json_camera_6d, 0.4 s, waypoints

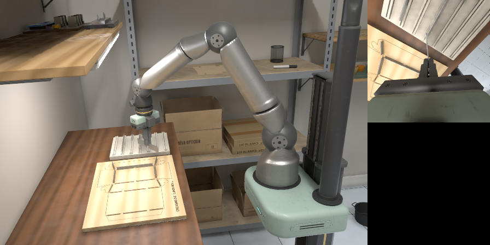R -145 77 1297, 5 93 36, 72 -28 63, 2. Base. Camera 1515, -5 -93 -36
{"arm": {"position": [-0.145, 0.077, 1.297], "rotation": [-0.687, -0.229, 0.689, 0.724, -0.284, 0.628], "gripper": 0.002}, "base": [0.000, 0.000, 0.000]}

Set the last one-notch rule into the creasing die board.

{"arm": {"position": [-0.160, 0.110, 1.212], "rotation": [-0.937, -0.087, 0.339, 0.347, -0.352, 0.869], "gripper": 0.000}, "base": [0.000, 0.000, 0.000]}
